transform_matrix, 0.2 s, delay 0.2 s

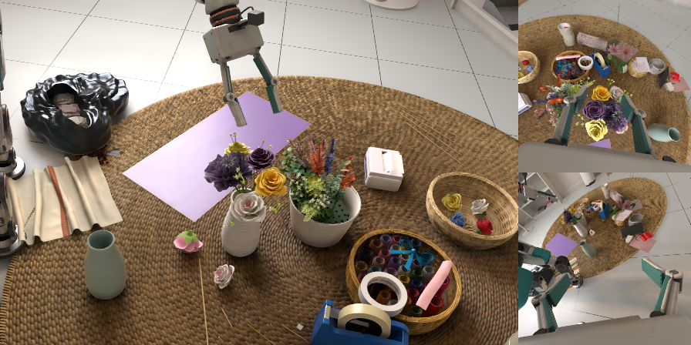R 500 -80 439, -4 80 -60, 96 -12 -23, 144. L 261 715 427, 63 23 -74, 25 -96 -9, 75. Camera 1054 377 1049, -67 31 -67, 31 94 11
right matrix: 0.260 0.965 -0.041 0.500 0.585 -0.124 0.801 -0.080 0.768 -0.232 -0.597 0.439; gripper: 0.144
left matrix: 0.734 0.249 0.632 0.261 0.130 -0.965 0.228 0.715 0.667 -0.086 -0.740 0.427; gripper: 0.075

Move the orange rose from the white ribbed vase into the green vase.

left matrix: 0.823 0.072 0.563 0.267 0.057 -0.997 0.044 0.739 0.565 -0.004 -0.825 0.357
